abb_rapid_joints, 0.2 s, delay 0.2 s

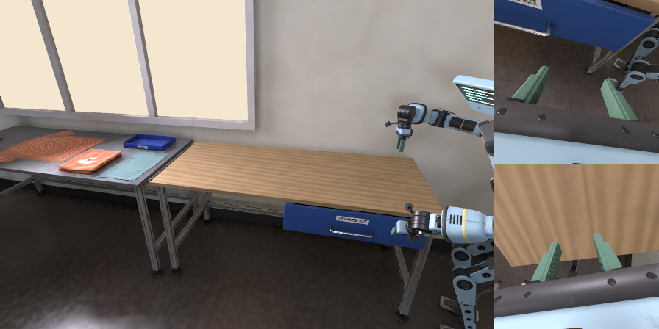R joints 118 32 -74 94 95 -102 46, 522 -136 379, -4 9 -99, 30 -95 -10, 50. L joints 94 91 -88 103 128 -54 -82, 409 423 207, 18 -61 -77, -96 -29 0, 80. Torso joints 385. Base. Camera 455 1591 1031, 49 -76 -44, -85 -53 -3
T_ROB_R: MoveAbsJ [117.8,31.9,-73.9,94.2,95.0,-101.9,45.7], vmax, fine, tool0;
T_ROB_R: g_MoveTo 49.5;
T_ROB_L: MoveAbsJ [93.7,91.2,-88.4,103.2,128.2,-53.7,-82.1], vmax, fine, tool0;
T_ROB_L: g_MoveTo 79.5;
Set_torso [385.2];
Set_base [0.0,0.0,0.0];

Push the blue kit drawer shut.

Stop;
